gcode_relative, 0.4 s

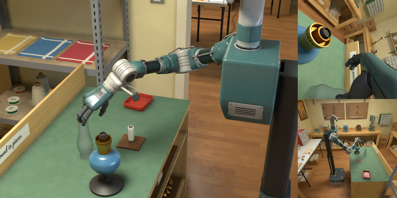R 597 1 233, 40 -18 -90, 48 87 4, 73, tips 15 3 124, 24 91 125, 6 90 126, -10 40 63, -21 39 57. Base. Camera -16 1262 1084, 26 -83 -49, -96 -29 -1

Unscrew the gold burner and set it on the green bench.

G91 G1 X-36.2 Y40.2 Z24.6 A5.6 B9.3 C-10.5 S72.7
M100 (ring) 0.0 0.0 2.4
M100 (little) -0.3 -0.1 2.1
